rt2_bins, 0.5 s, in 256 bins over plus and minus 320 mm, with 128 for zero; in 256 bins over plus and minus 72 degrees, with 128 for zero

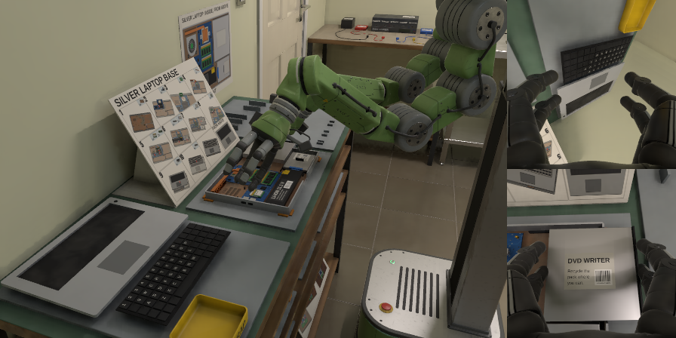R 568 185 839, 64 2 -77, 1 -100 -2, 115, tips 18 -66 147, 18 65 146, -18 69 145, -18 -69 145. L 480 597 957, 35 61 -71, -13 78 61, 84, tips 18 50 147, 18 -50 146, -18 -51 146, -18 50 146. Base. Camera 183 1308 1392, 31 -82 -47, -94 -35 -1

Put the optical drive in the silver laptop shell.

0 128 135 128 125 128 127 22 128 128 128 128 128 128 128 128 128 128 128 128 128 128 128 128 128 128 86 128 128 128 128 128 128 128 128 128 128 128 128 128 128 128
